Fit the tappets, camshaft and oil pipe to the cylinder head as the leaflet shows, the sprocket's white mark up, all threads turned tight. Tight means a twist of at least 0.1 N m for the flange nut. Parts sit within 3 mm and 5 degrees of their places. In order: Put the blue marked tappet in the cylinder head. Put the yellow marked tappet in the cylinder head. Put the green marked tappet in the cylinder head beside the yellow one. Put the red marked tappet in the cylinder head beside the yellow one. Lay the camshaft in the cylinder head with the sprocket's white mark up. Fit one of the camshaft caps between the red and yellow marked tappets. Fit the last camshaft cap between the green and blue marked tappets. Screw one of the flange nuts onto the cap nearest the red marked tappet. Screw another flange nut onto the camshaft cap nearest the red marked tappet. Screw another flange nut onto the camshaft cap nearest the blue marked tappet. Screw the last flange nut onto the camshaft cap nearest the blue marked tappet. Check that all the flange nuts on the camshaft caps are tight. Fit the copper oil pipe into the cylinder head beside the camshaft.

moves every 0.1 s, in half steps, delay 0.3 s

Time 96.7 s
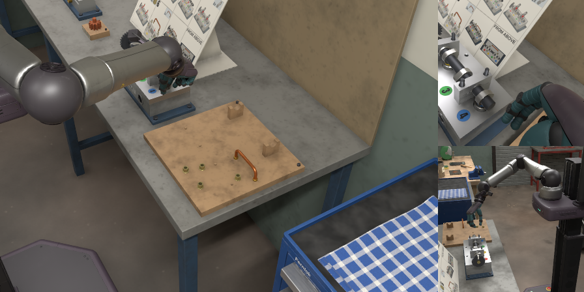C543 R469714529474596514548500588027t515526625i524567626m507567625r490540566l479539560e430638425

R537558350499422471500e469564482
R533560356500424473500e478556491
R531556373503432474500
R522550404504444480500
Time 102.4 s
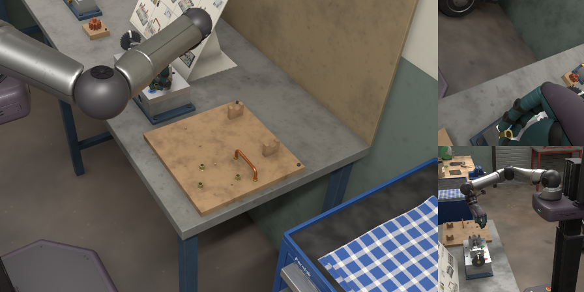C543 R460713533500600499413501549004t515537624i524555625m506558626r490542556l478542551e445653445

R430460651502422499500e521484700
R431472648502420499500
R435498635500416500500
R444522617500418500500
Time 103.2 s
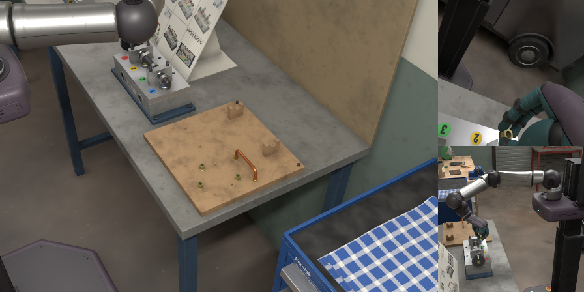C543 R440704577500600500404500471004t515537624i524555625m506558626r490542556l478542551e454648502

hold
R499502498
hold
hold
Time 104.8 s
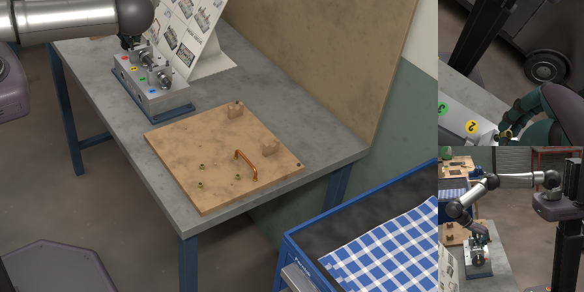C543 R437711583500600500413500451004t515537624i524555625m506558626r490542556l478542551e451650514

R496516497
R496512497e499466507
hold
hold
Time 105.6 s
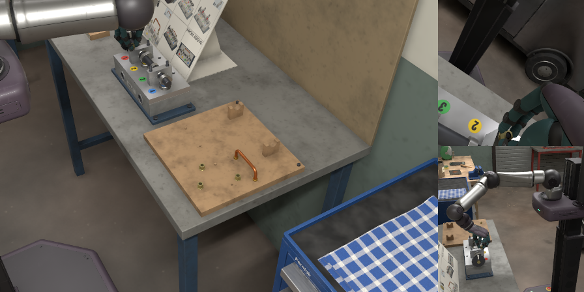C543 R437714583500600500413500451005t514535625i523554625m506557625r490543556l478542551e451647514

R497500499501590497500t503518493i498493497m500492496e523508421
R499500498502630499500
R499500498501648502500
R499500498501656502500t502517494e517484351
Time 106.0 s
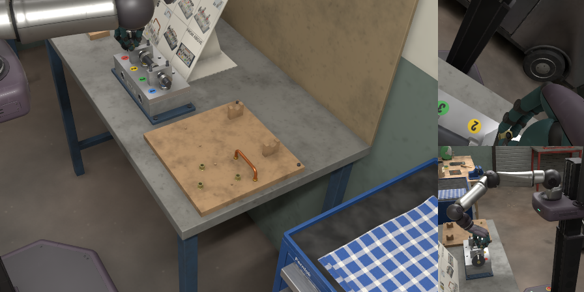C543 R437714583500600500411500453005t514536625i523554625m506557625r490543556l478542551e451646514

R499500498501658502500
R499500498503658501500e498440369
R497498499503654501500
R499498498504638503500
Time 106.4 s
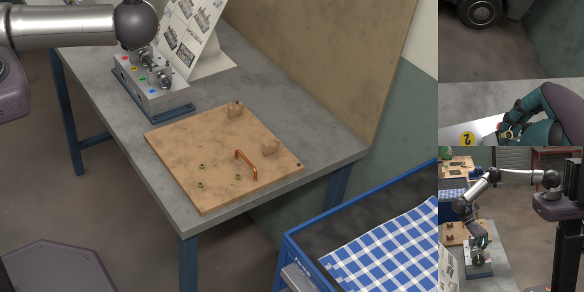C543 R437714583501600500402501521004t514536624i523554625m506558625r490543556l478542551e455646495

R500500500505616502500
R499502498504600500500
R497502499503586501500
R496504497501574502500
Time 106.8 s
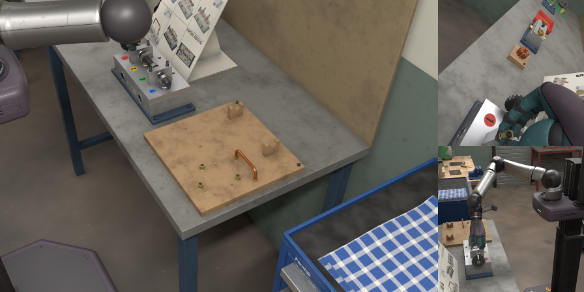C543 R437715583501600498455502589004t514537624i523554625m506558625r490543556l478542551e454633479

R496502497501564502500
R498500496501558502500
R501498497500556500500
R503498496502556499500
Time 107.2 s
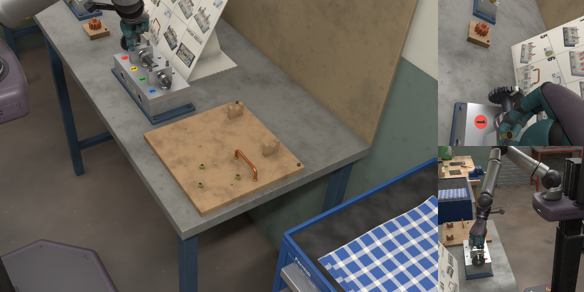C543 R437715583500600499498501600004t513536624i523553625m506557624r490543556l478542551e444604490

R501498497499562498500
R503500496499572498500
R503500496499582498500
R503500496499588498500
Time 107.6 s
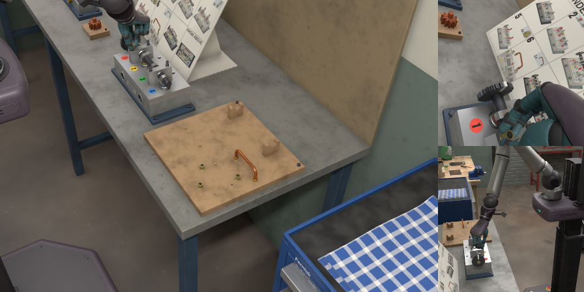C543 R437715583499600500524500597004t512536624i523553625m506558625r490543556l478542551e421585516

R502500495499594498500
R502500495499600498500
R501500493497604499500
R501500493497608499500
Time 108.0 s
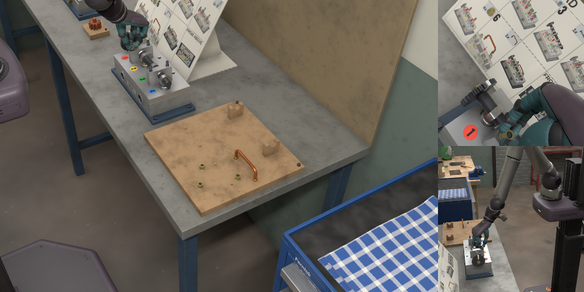C543 R437715583499600500564500577004t513536624i523554625m506558625r490543556l478542551e399582535

R500500496499612498500
R500498496499620498500e270688581
R498498496501632497500
R498498496499642498500
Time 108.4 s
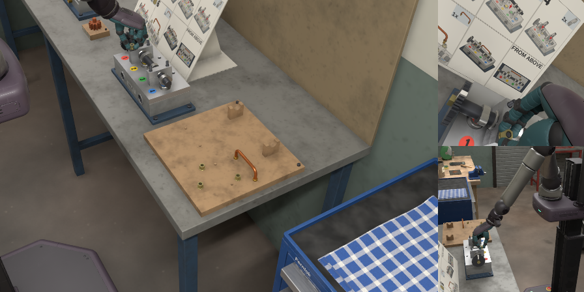C543 R437715583499600500594501533004t516536624i523554625m506556624r490543556l478542551e369589551

R498498496498652496500t499518493m500494497
R498498496496656497500
R498498496496658497500
R497498495496658500500
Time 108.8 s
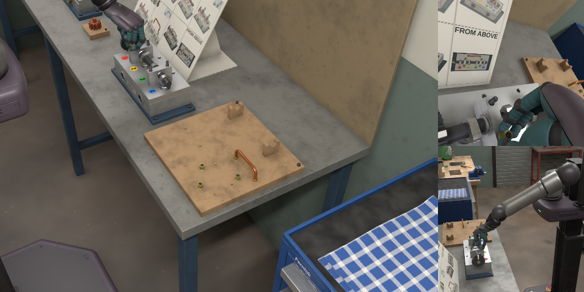C543 R437715583498600501597502475004t515536625i523554625m506556625r490543556l478542551e339616562

R497500495496658502500e633548534
R497498495496638502500t502510497i499496499m500495498
R497498495498598501500t500501500i500499500m500499500
R496498496498556501500t500498500i500502500m500502500
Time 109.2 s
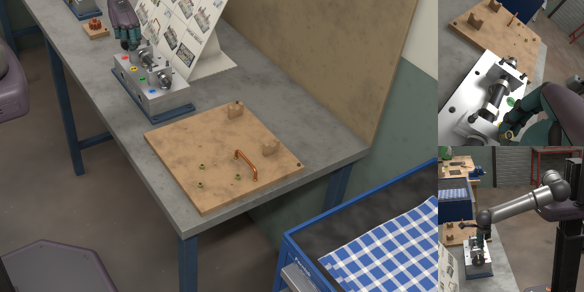C543 R437715583501600501539501408004t512536624i523553625m506558625r490543556l478542551e346633569

R496500496499526503500t501496500i500504500m500504500
Rt502493500i501509500m500506500r500499502l500499501
Rt503494500i500510500m500505500r500498503l501498503
Rt502497500r500497504l501498506
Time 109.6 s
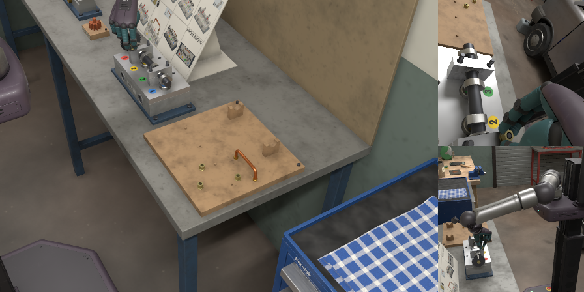C543 R438715583501600500488500401008t511534624i523555625m506559625r490543556l478542551e361637572

Rt502500500i500503500r500499506l500499504
Rl500500502
R498498496500480500500i500499500m500499500r500500504l500500502
R498498496502436499500
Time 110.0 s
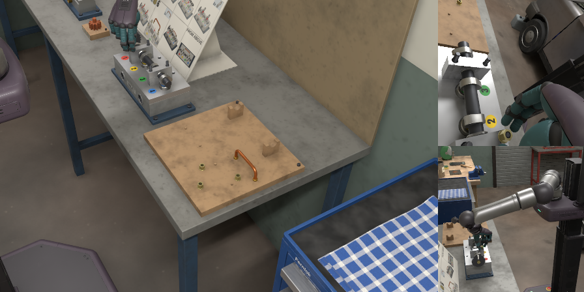C543 R437715583500600500486500401021t514528624i523565625m506565625r490541560l478540554e363637572

R498498496502392499500r500500502e394492485
R496498497502362499500r500500501l501500501
R498496496499348498500
R498496496499342498500
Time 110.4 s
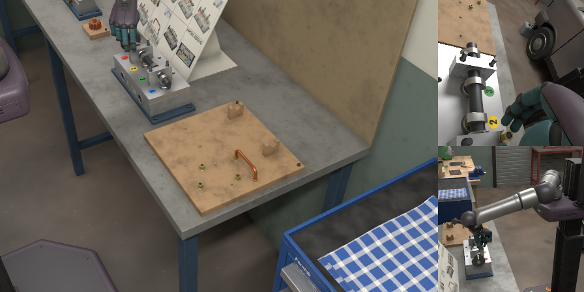C543 R437715583500600500495500400020t515529624i524565625m506564625r490540565l478540558e361637572

R500496496496340497500l500499501
R498496496498340496500
R497498495498346496500
R497498495499360498500
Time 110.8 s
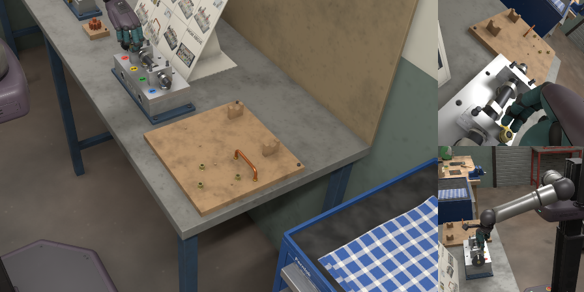C543 R437715583499600501571502430020t515529624i523564625m506564625r490540566l479540559e342632568

R498498492501374497500
R498496496501386497500
R496496500503392496500
R494496505504396498500
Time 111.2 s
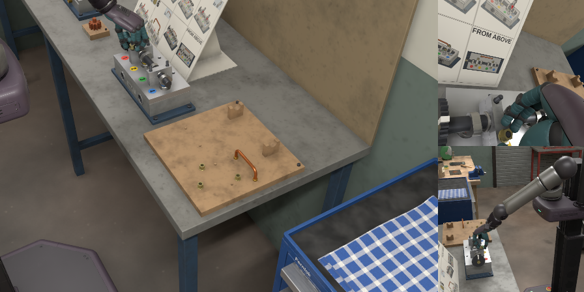C543 R437715583498600500600502492020t515529624i523564625m506564625r490540566l478539560e343610561

R493494508504398500500e715432389
R495494507504402500500i501500501e697458384
R493494504503404501500e684480380
R496494500503406501500e678498369
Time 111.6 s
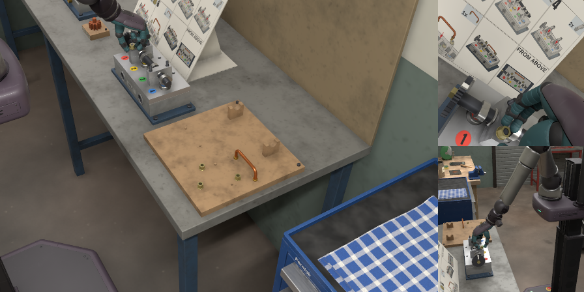C543 R438716582500600498584501554020t515529624i523565625m506564625r490540566l478539560e375587549

R499496498503414501500
R501494497504424503500m500501500
R501496497503432501500
R503498496501436502500
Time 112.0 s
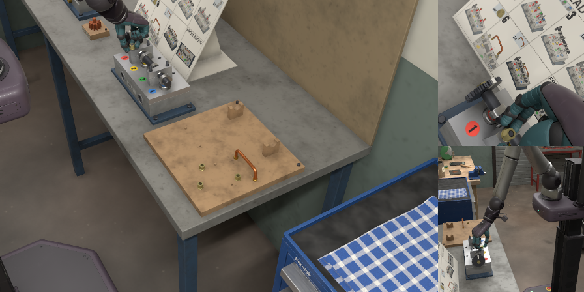C543 R436715583500600498548501588020t515529624i524564626m506564625r490540566l478539560e403582532

R505498497502438499500e670630304
R510494497502432499500e668686289
R513492498504424500500e641720307
R510490497503414501500m500503502e605730347
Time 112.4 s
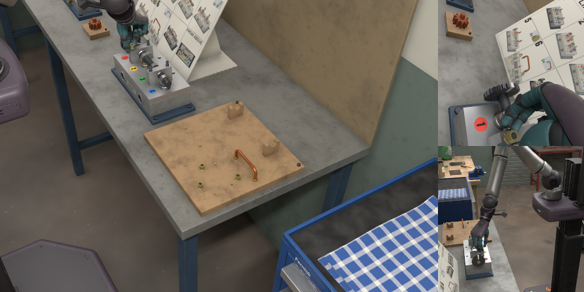C543 R435716583500600498512502599020t515529624i524564626m506563624r490540566l478539560e426588512

R508490498504400503500m500503502e570718407
R503492496502380504500e544692471
R501496497502360504500e527656536
R498498496502348504500m500499499
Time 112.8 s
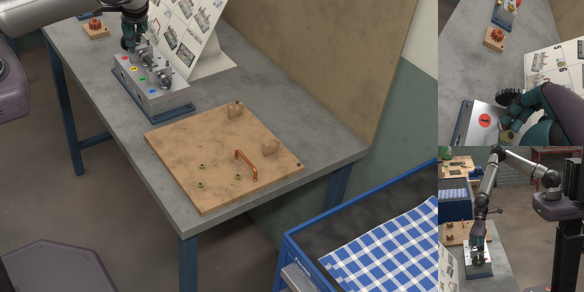C543 R437715583501600499472502596020t515529624i524564626m506564625r490540566l478539560e449615484

R496498497502342504500e503578623
R495498498501340502500
R495498498498340501500
R496498500498340501500e470506656
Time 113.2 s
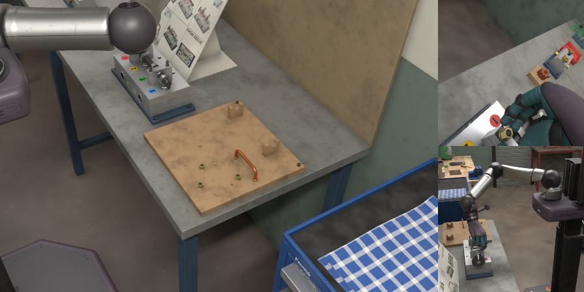C543 R438715583501600499423501563021t515529624i524564626m506565626r490540566l479539560e455641483

R496498500498360501500
R496496500498404501500
R497496499497448499500
hold
